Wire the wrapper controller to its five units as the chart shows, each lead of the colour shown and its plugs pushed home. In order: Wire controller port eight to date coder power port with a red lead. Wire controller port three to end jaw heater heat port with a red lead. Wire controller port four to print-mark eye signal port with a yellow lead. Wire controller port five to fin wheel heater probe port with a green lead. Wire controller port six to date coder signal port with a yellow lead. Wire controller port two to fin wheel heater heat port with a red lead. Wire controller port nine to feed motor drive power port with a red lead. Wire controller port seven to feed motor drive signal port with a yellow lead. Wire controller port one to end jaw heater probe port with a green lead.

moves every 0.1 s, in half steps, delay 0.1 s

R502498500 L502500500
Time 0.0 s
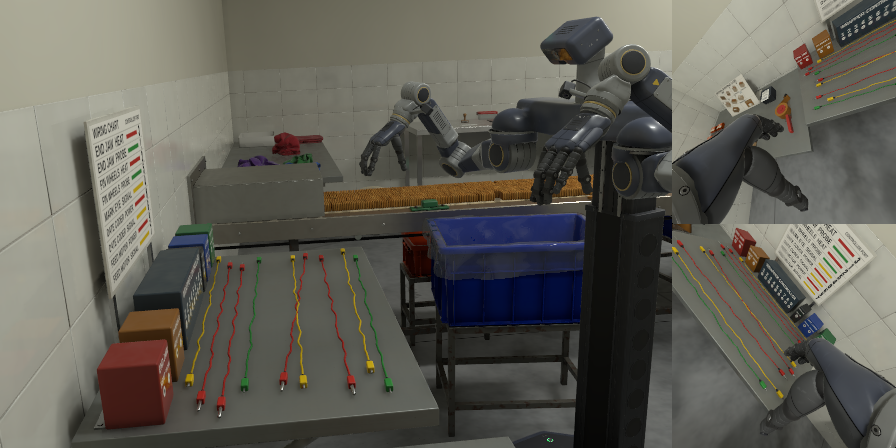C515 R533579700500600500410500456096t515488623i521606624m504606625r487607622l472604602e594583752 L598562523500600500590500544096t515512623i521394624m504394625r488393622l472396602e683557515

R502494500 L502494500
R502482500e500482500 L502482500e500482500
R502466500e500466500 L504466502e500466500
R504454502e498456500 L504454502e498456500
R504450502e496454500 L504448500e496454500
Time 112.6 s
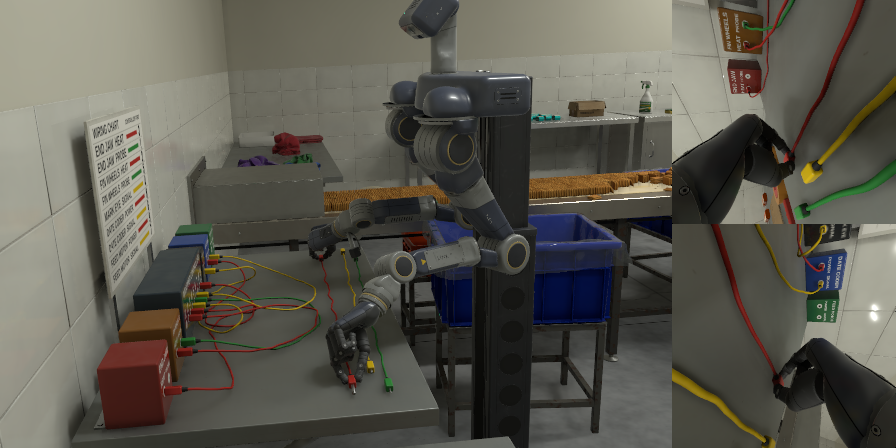C515 R483644707494571570400501491001t515535624i516559625m507544567r491540559l479541554e588609684 L501645518507571430599500510001t515465624i517442626m507456566r490460559l479460553e590611593

R462446499502490500500 L470446525500516500500
R434452498502482498500 L444454541500528500500m500499498r500499499l500499499
R418462499502480498500m500501498r500501499l500501499 L431462550500534500500
R414470500502478498500 L427468554500536500500
R416472498502478498500 L427472554500538500500r499498499
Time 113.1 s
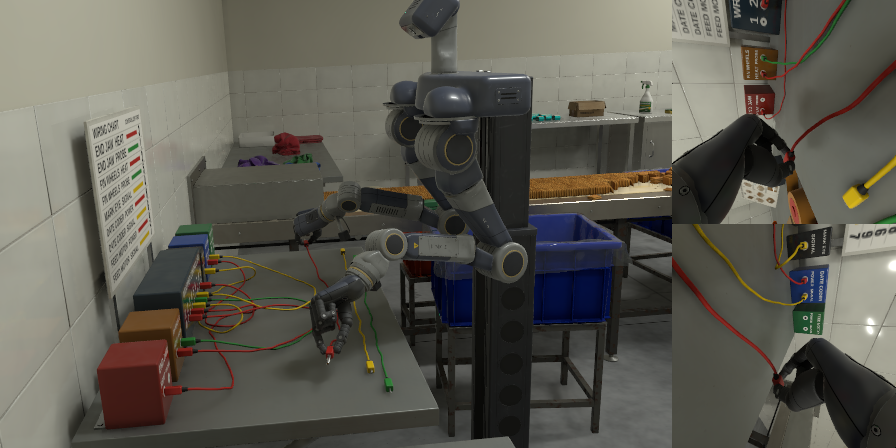C515 R469632707487570570402502480001t515535624i516559625m507544564r490541557l479541552e575617683 L490632526494571430600500492002t515465624i517442626m507456563r490459556l478458551e587614587

R418472499502478498500r500501499 L429472554502538500500
R426474499502478498500 L431472554502536502500
R434476500502478500500 L431474554500536502500
R440480503502478500500 L434476560500536500500
R444484503502476498500 L438480569502536500500
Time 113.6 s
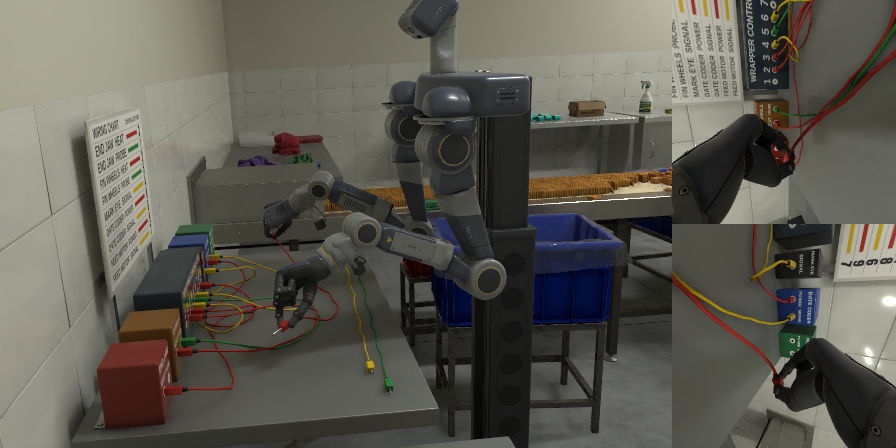C515 R446625706474569568408504460001t515535624i516559625m507545562r490542556l478542551e551622679 L468624542470571436590500457002t515465624i517442626m507455563r489457556l478458551e573620579

R450490501504470498500 L441484575502536500500
R455492504504468498500 L447488580500534502500
R461494505504466498500 L454494584500532502500t504484495
R467496505504464496500 L460500587500530500500
R473502506502464496500 L466504587502528500500
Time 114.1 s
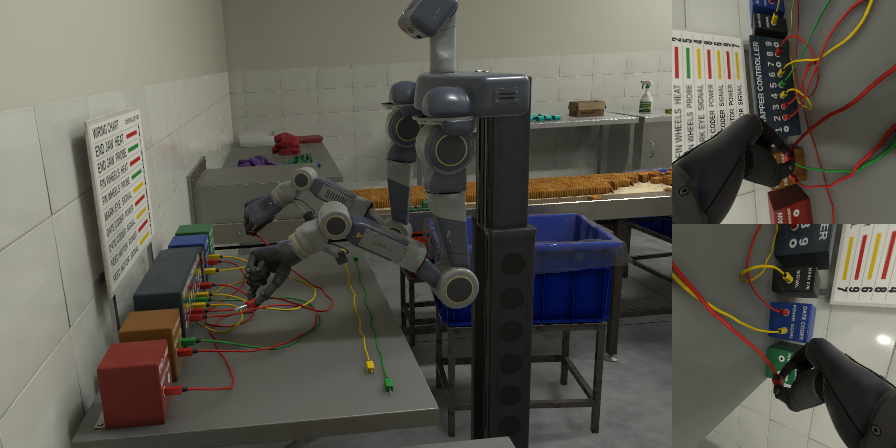C515 R431622707457567560423508436001t515535624i516559625m507545562r490542556l478542551e536621678 L451621564451571449572500430002t516465624i517442625m507455563r489457556l478458551e559622576

R479504506502464496500 L470508588502526500500
R485506507504466496500 L472510590500524502500
R487506507504466498500 L473510594500526502500
R489508507504464498500 L473510594502526500500
R493508507504464496500 L472508592502524500500
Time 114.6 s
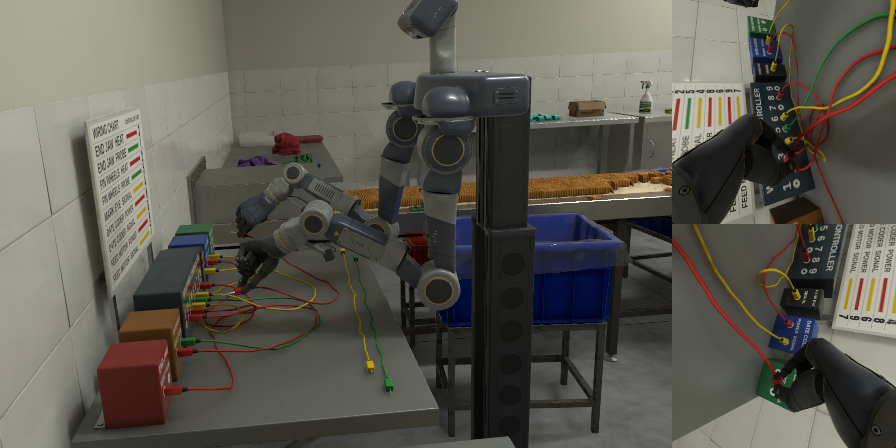C515 R425624708442567545449513415001t515535624i516559625m507545562r490542556l478542551e526619681 L442623590440571463552500414002t517465624i517442626m507455563r489457556l478458551e550622575

R493510507502464496500 L471508594500526500500
R493510507502464496500 L473510594500526500500
R493508507504468498500 L474510592502526502500
R495506506504474498500 L472510592502526502500
R496506504502478496500 L471510594502526500500
